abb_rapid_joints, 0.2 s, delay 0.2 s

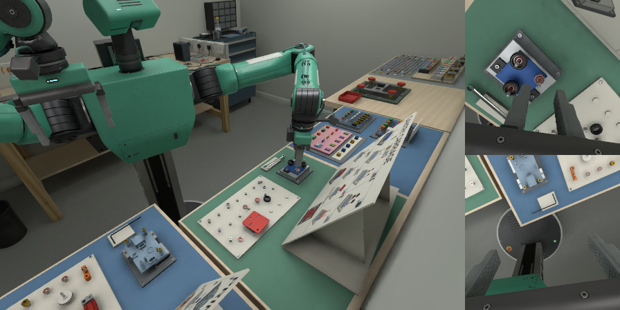R joints 125 46 -79 121 -49 106 -97, 363 -176 341, 0 0 -100, 0 -100 0, 110. L joints 121 75 -120 122 96 -85 94, 457 382 83, 0 0 -100, 75 -67 1, 30. Torso joints 556. Camera 891 -115 556, -71 40 -58, 52 85 -5
T_ROB_R: MoveAbsJ [125.3,46.4,-79.4,121.4,-48.8,105.8,-96.5], vmax, fine, tool0;
T_ROB_R: g_MoveTo 110.0;
T_ROB_L: MoveAbsJ [120.8,74.6,-120.3,122.5,96.2,-85.1,93.8], vmax, fine, tool0;
T_ROB_L: g_MoveTo 29.7;
Set_torso [556.3];

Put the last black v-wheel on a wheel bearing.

T_ROB_R: MoveAbsJ [125.3,46.5,-79.4,121.7,-48.9,105.7,-96.5], vmax, fine, tool0;
T_ROB_L: MoveAbsJ [116.3,59.9,-117.5,122.6,98.0,-79.1,92.3], vmax, fine, tool0;
Set_torso [557.6];
